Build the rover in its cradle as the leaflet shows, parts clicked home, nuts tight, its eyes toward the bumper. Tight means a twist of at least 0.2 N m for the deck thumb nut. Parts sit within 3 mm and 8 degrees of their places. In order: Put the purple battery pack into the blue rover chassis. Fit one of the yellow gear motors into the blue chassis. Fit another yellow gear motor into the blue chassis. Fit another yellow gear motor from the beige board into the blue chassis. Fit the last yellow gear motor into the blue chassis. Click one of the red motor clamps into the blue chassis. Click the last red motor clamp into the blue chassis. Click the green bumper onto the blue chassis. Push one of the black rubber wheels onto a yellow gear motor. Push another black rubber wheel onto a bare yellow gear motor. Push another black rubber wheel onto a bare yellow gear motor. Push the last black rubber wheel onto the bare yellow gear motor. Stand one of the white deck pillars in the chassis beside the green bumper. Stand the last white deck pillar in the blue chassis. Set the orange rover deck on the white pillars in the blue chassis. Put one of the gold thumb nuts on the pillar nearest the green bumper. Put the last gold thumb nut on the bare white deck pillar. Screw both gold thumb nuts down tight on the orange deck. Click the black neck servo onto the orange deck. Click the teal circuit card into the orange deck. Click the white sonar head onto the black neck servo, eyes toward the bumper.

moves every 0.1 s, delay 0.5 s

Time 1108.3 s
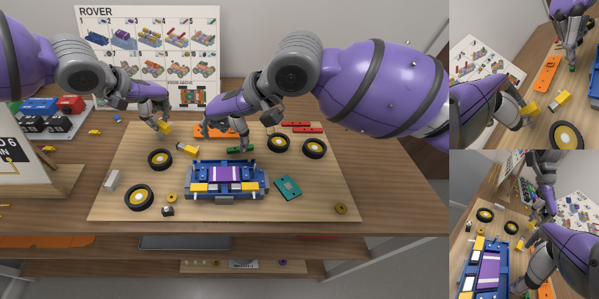C550 R503587326500600500410500544052t515501624i515592625m507544575r490541566e592549288 L460592345498600501448500415005t515467624i516439625m506455563r490458556e399514274 E500550

L480512495500480500500i504524490r500499500
L481513494500481500500
L485515495500485501500
L490517497500490501500t506475489i497525488
L495512499500495500500t510476490i495525488
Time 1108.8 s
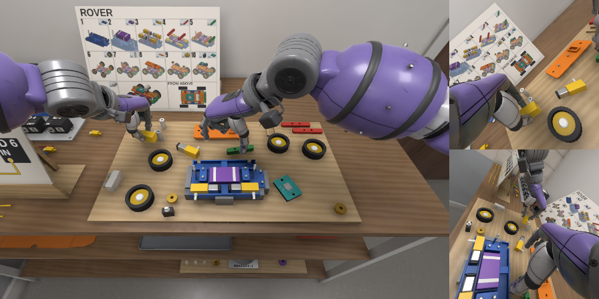C551 R503588327500600500410500544052t515501624i515592625m507544575r490541566e592549287 L450598342498600501478500402005t515467624i516439625m506455563r490458556e394522270 E500550

Lt513477490
Lt514475489i501525489
hold
L500500500500499500500
L500501500500497500500t500474489i504524490e503497504
